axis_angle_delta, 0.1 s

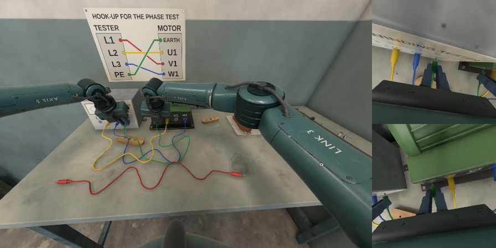R 609 94 59, 43 12 -90, -1 -99 -13, 11. L 610 244 59, 41 -12 -90, -2 -99 13, 11. Base. Head -4 35. Camera 116 -6 391, 81 -6 -58, -7 -100 0

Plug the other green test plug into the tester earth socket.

right position: 1.3 0.0 -0.1; rotation: 0.28 -0.96 -0.05 0.4; gripper: 0.0
left position: 1.4 -0.1 0.0; rotation: -0.27 -0.93 -0.23 0.5; gripper: 0.0
base: 0.0 0.0 0.0
